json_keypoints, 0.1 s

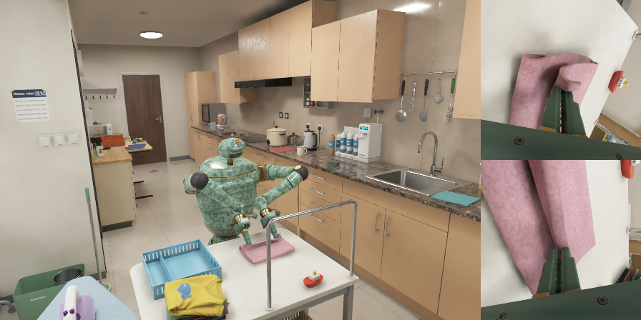R 523 -91 44, 73 -2 -68, 68 -1 73, 3. L 529 71 46, 73 -2 -68, 68 -1 73, 4. Base. Camera 1814 -765 824, -87 43 -22, 45 89 -3
{"right": {"points": [435.4, -88.8, 126.6, 515.0, -91.0, 36.0, 530.8, -91.2, 52.8]}, "left": {"points": [440.6, 72.5, 127.4, 536.7, 70.4, 54.6, 520.6, 70.6, 37.2]}, "base": [0.0, 0.0, 0.000]}

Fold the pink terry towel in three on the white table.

{"right": {"points": [431.3, -87.7, 124.0, 510.0, -90.3, 32.5, 527.5, -90.6, 51.2]}, "left": {"points": [437.5, 74.5, 125.2, 534.2, 72.8, 52.9, 516.3, 73.2, 33.7]}, "base": [-0.1, -0.1, 0.000]}
